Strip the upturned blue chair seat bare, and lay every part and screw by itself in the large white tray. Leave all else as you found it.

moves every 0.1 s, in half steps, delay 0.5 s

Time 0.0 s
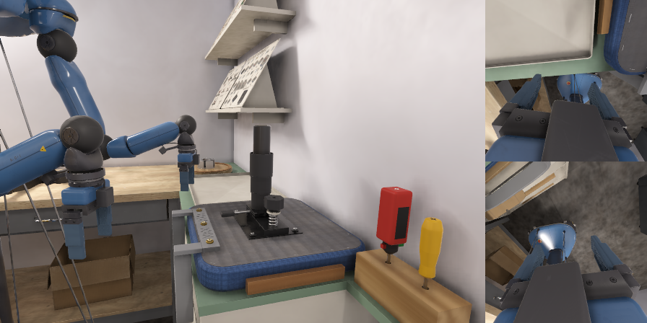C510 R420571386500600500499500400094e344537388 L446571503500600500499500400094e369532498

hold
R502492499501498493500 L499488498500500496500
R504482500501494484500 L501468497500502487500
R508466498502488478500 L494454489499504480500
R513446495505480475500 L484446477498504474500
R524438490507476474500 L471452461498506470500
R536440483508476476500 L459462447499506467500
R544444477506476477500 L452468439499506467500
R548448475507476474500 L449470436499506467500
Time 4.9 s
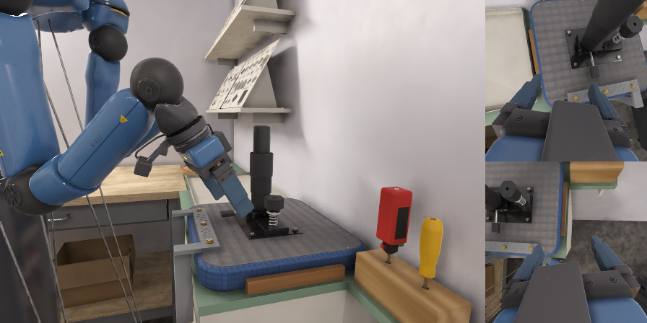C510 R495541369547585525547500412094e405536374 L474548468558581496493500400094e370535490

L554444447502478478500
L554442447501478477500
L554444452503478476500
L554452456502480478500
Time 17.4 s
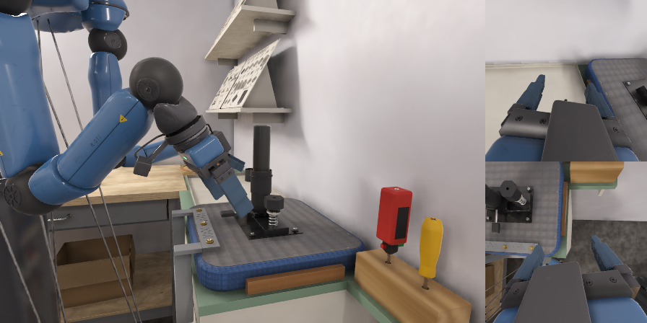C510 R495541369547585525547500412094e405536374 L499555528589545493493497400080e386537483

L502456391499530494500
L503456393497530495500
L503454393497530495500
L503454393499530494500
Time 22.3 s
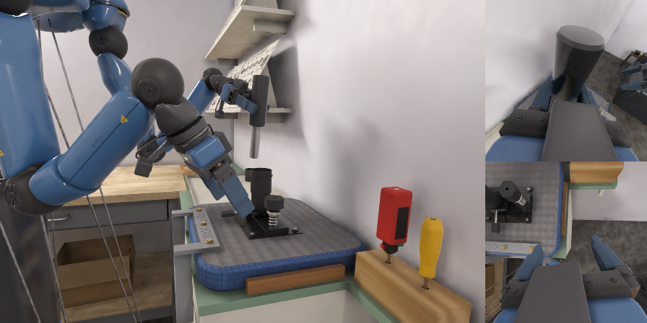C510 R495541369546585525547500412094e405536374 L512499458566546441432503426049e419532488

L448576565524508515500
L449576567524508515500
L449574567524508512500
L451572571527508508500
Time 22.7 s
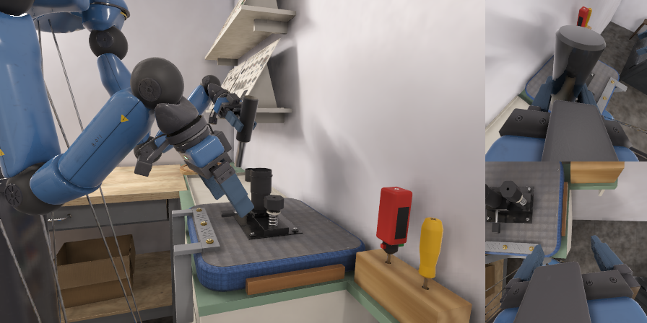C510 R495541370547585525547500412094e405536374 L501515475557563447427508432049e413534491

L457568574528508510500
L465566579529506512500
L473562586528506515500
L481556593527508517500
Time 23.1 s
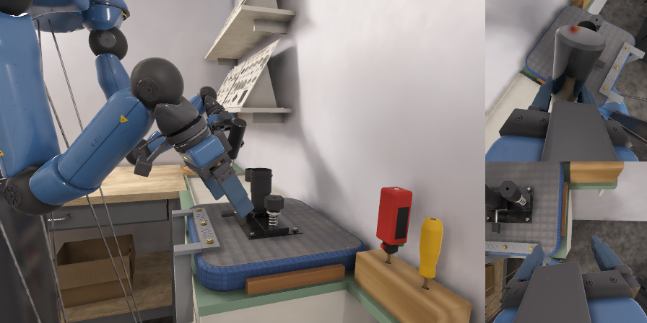C510 R495541369547585525547500412094e405536374 L491532490546578457422512438049e405535491

L491548599525508518500
L499542602524508519500
L507536605522508520500
L512530604520506521500
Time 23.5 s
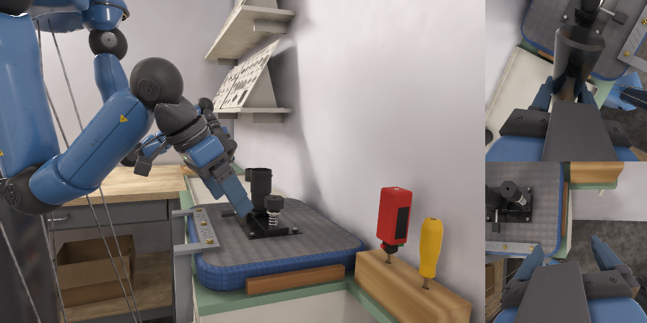C510 R495541369547585525547500412094e405536374 L482548506537589472418517446049e399536490

L513526604521506518500
L514526605524508517500
L516526604526510516500
L516524604524508515500
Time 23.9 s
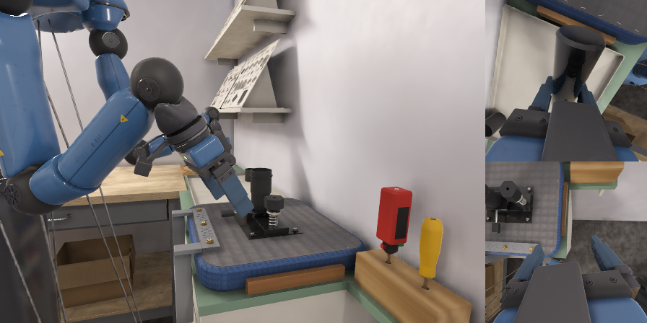C510 R495541369547585525547500412094e405536374 L480561528522597488412515455049e405535495

L516524604524508515500
L516524604525508514500
L517522597524508512500
L517518588522508511500
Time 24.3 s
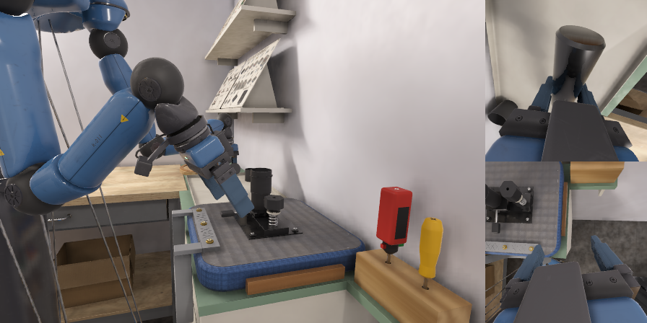C510 R495541370547585525547500412094e405536374 L483569551508600503408508461049e416531504

L515518564516506510500
L513518538510504506500
L515518519505502502500
L516518510
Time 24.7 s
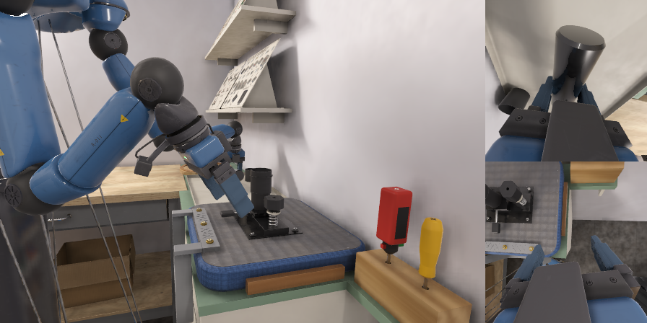C510 R495541370547585524547500412094e405536374 L487577574497598521405503468049e426524513

L516520505
L515518503
L509508500
L502504499502500499513
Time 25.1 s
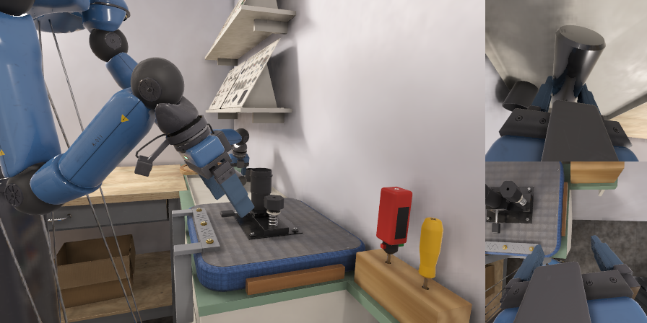C510 R495541370547585524547500412094e405536374 L491583589491594532404500472049e434517521

hold
hold
hold
hold
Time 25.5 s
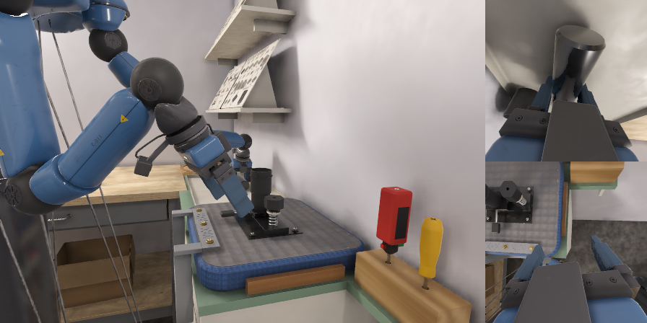C510 R495541370547585524547500412094e405536374 L495589591491594532404500473049e439511524

hold
hold
hold
L500472496
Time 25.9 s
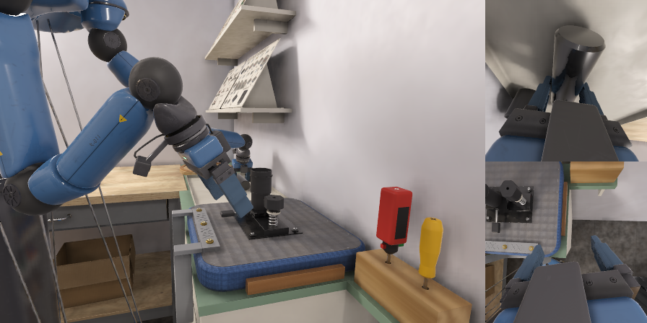C510 R495541369547585525547500412094e405536374 L495589591491594533404501473062e440510525

L502444490500500500526
L497428477497498499500
L485424463495494496500
L464446440489486488500
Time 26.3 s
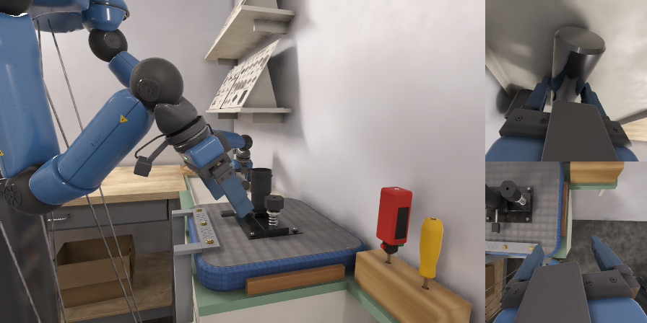C510 R495541369547585525547500412094e405536374 L495590591491594533404501473062e440510524

L448472417484480481500
L447484403483478480500
L457484396480476479500
L475482391480476479500
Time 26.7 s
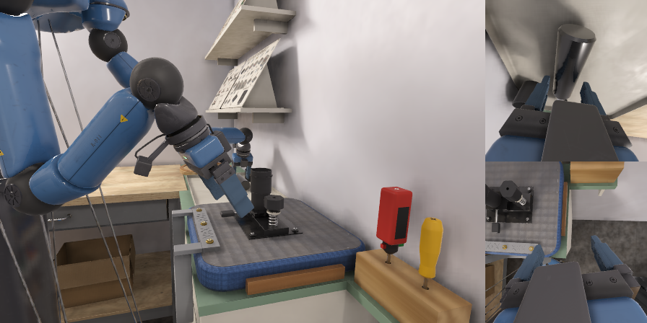C510 R495541369547585524547500412094e405536374 L495579588492594533404501472062e436515521

L489480388480476479500
L497480386480476479500
L500480387480478479500
L500480387480478479500
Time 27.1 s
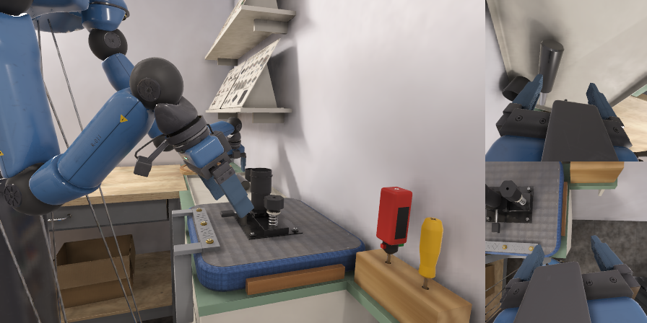C510 R495541369547585525547500412094e405536374 L486570572500597523409510459088e423527510

L500480387480478479500
L502478386480476479500
L504476387480476479500
L510472389480478479500
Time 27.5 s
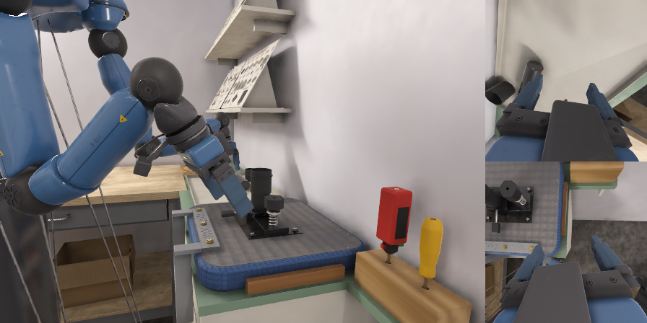C510 R495541369547585525547500412094e405536374 L482566547514598510421518442088e411533499

L515468391482478478500
L521464394481478476500
L524462395479478477500
L527460396479478477500
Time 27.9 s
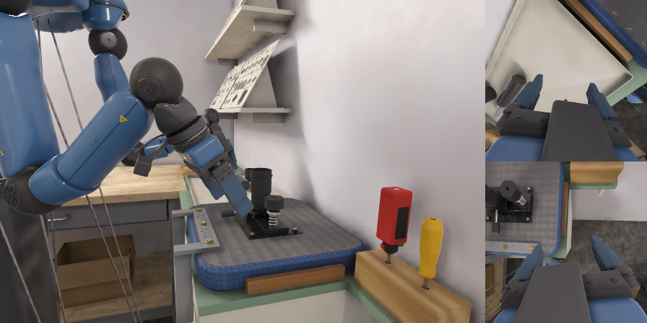C510 R495541369547585525547500412094e405536374 L482561523529596501435520427088e399536490

L528458398480478479500
L528458398480478479500
L530458397481478476500
L530458397481476476500
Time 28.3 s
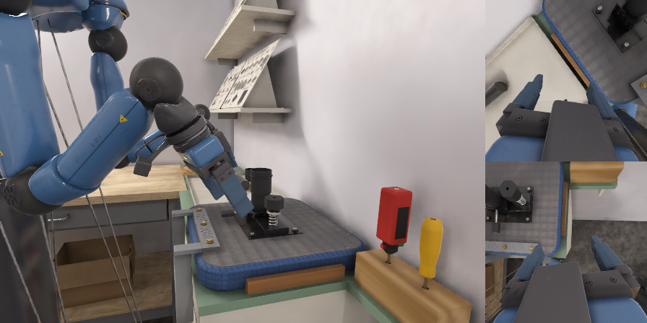C510 R495541369547585525547500412094e405536374 L485554499546589495453520414088e389537485

L531460400482478478500
L541478413484482481500
L549496429485486485500
L548514457491492491500
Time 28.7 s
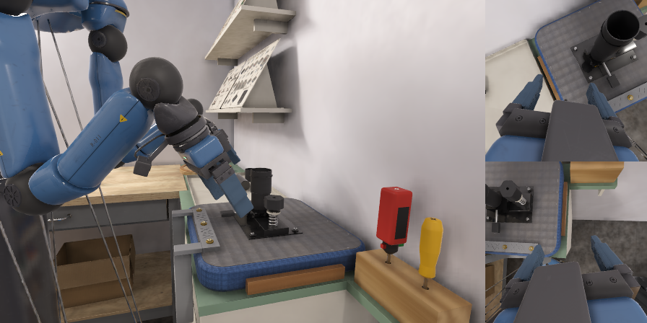C510 R495541369547585524547500412094e405536374 L491545476560579492471513405088e386537485

L541526483
L524518494499500498500
hold
hold
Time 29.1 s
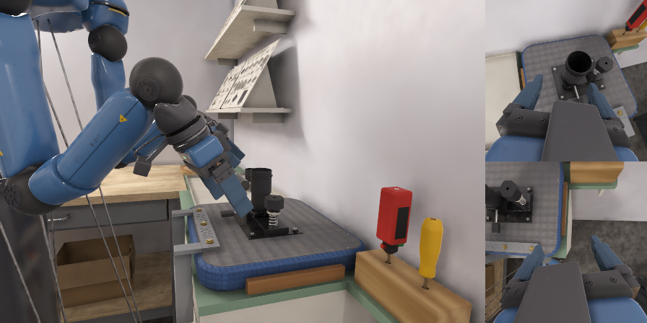C510 R495541369547585525547500412094e405536374 L498537455573568494489504401088e391537484

hold
L515512499
L531526499
L536530499
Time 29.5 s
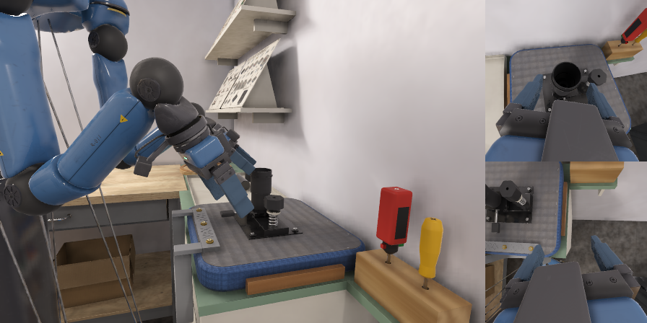C510 R495541369547585525547500412094e405536374 L507541449576565495493500400088e396537482

L531526499
L518514500
L506504499
L499500498
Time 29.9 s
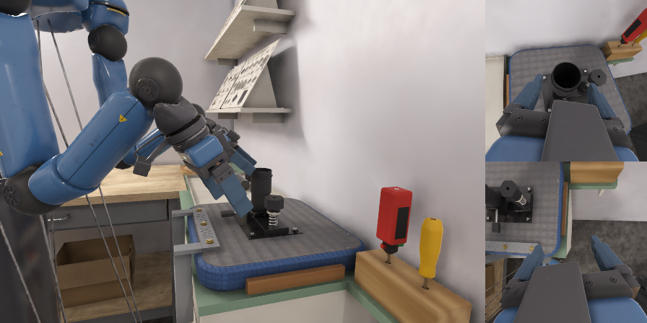C510 R495541369547585525547500412094e405536374 L507541449577564495493500400088e396537482

hold
hold
L500500500500500500460
L500500500500500500460
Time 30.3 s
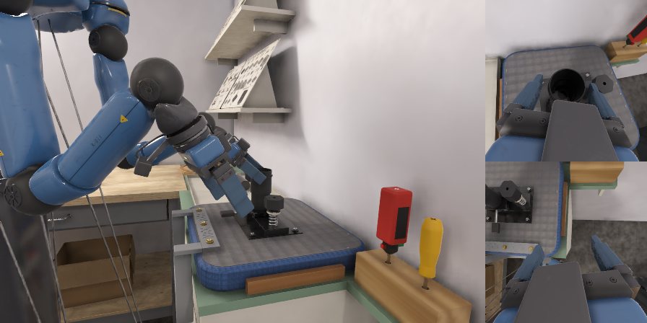C510 R495541369547585525547500412094e405536374 L515547449576564495493500400088e400536480

L500500500500500500460
hold
L500498500500500500460
L500498500500500500460
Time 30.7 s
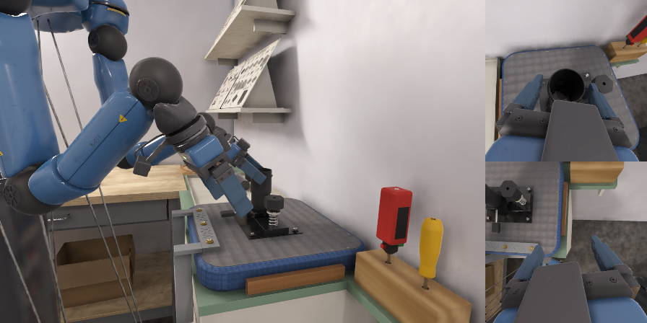C510 R495541369547585525547500412094e405536374 L514547449577564495493500400088e400536480

L500500500500500500490
L500500500500500500490
L500500500500500500490
hold
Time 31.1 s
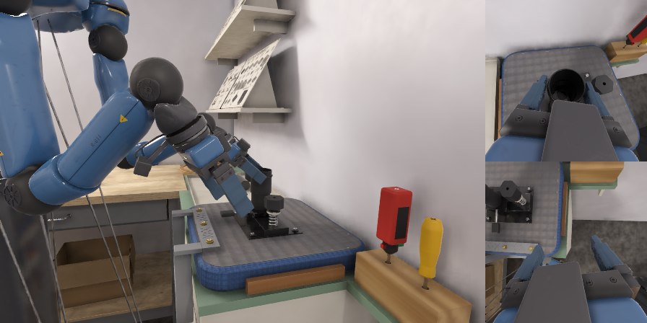C510 R495541369547585525547500412094e405536374 L515547449577564495493500400068e400536480

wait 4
L500496504
L500494509
L499494507
L499494507
L499492503
L499492498
L500492496
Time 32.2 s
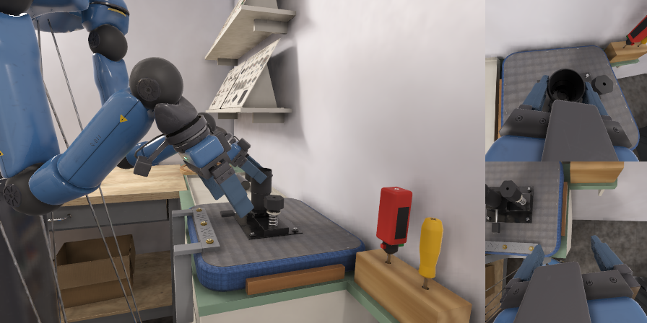C510 R495541369547585525547500412094e405536374 L515547449577564495493500400067e400536480

L500492496
L500494496
hold
hold
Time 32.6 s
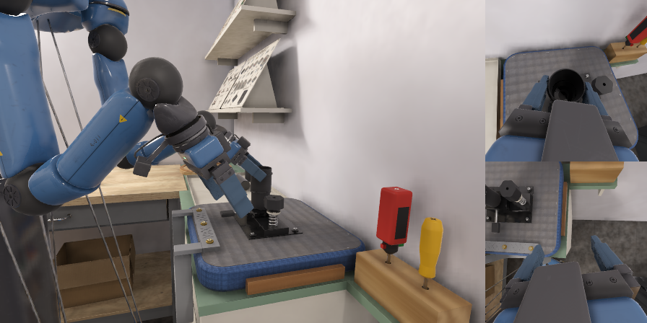C510 R495541369547585525547500412094e405536373 L515546449576564494493500400067e400536480

hold
L498472501
L499448507
L500456538500496500500
